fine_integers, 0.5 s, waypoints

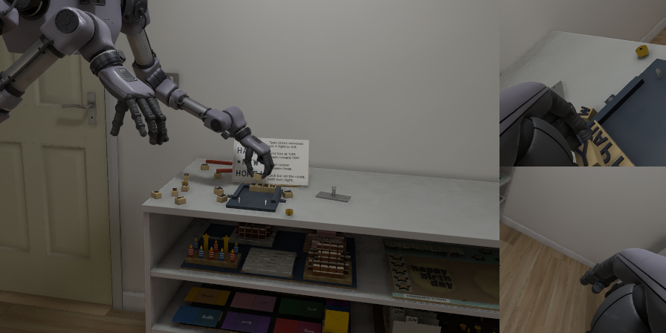R 430 -247 345, 0 0 -100, 100 0 0, 96, tips 15 -12 123, 26 105 124, 5 106 125, -16 106 122, -40 102 103. L 376 504 69, 8 0 -100, -100 -6 -8, 27, tips 15 -25 124, 22 -67 125, 5 -67 125, -12 -42 56, -28 -40 51. Base. Camera 1062 -1072 558, -40 88 -26, 90 42 4
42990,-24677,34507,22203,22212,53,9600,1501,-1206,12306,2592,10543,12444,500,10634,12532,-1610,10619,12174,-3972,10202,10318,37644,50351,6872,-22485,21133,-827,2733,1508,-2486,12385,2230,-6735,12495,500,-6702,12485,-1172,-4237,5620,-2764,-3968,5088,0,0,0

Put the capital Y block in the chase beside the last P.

42983,-24697,34509,22198,22207,49,9600,1499,-1201,12307,2591,10539,12445,500,10631,12533,-1610,10615,12175,-3972,10200,10320,36262,49039,6828,-27857,11251,-754,1291,1578,-3192,12239,2230,-6395,12412,500,-6375,12392,-1161,-4241,5612,-2733,-3939,5137,-23,6,-1
